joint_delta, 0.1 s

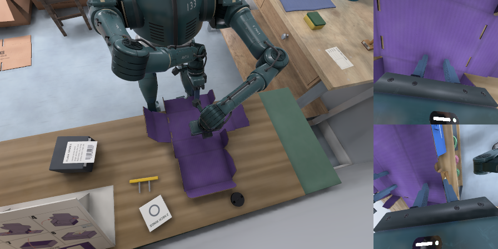R joints 105 -9 -112 119 72 -78 43, 300 65 782, 42 -1 -91, -91 3 -42, 36. L joints 86 17 -92 82 93 -89 -116, 469 39 788, -13 0 -99, 2 100 0, 39. Torso joints 264. Base. Camera 684 -130 1463, -35 17 -92, 25 97 8

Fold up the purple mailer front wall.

R508520516497520503472496 L492496495493498504496501 B500500500
